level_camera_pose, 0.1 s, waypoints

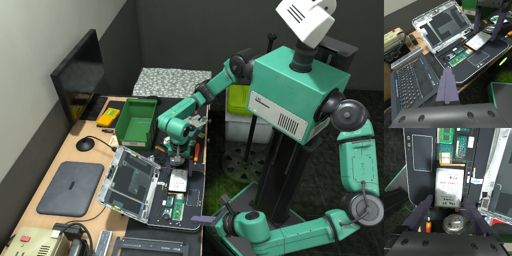R -41 915 721, -1 100 -7, -99 0 12, 77. L 21 859 477, -72 58 40, 58 17 80, 0. Camera 963, 1 68 73, 100 -1 0
R490729430499600493401500512077 L505715369428558540558517580000

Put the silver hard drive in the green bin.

R490730430499600493401500512077 L505715369428557540558516580000
